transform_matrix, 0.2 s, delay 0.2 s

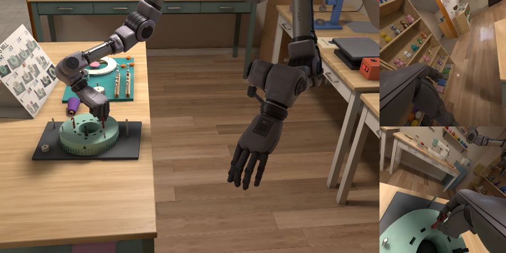R 451 -286 106, -5 8 -100, -26 96 9, 0, tips 15 38 124, 21 53 125, 5 44 63, -12 43 56, -28 40 51. L 592 424 327, 0 0 -100, -100 0 0, 96, tips 15 12 123, 26 -105 124, 5 -106 125, -16 -106 122, -40 -102 103. Base. Camera 1294 782 947, -66 -51 -55, -62 78 3
right matrix: -0.965 -0.258 -0.047 0.451 -0.261 0.962 0.083 -0.286 0.024 0.092 -0.995 0.106; gripper: 0.000; thumb: 0.015 0.038 0.124; index: 0.021 0.053 0.125; middle: 0.005 0.044 0.063; ring: -0.012 0.043 0.056; little: -0.028 0.040 0.051
left matrix: 0.000 -1.000 0.000 0.592 -1.000 0.000 0.000 0.424 0.000 0.000 -1.000 0.327; gripper: 0.096; thumb: 0.015 0.012 0.123; index: 0.026 -0.105 0.124; middle: 0.005 -0.106 0.125; ring: -0.016 -0.106 0.122; little: -0.040 -0.102 0.103
base: 0.000 0.000 0.000

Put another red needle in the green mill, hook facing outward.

right matrix: -0.965 -0.258 -0.046 0.451 -0.261 0.962 0.082 -0.286 0.023 0.091 -0.996 0.096; thumb: 0.018 0.049 0.120; index: 0.020 0.043 0.121
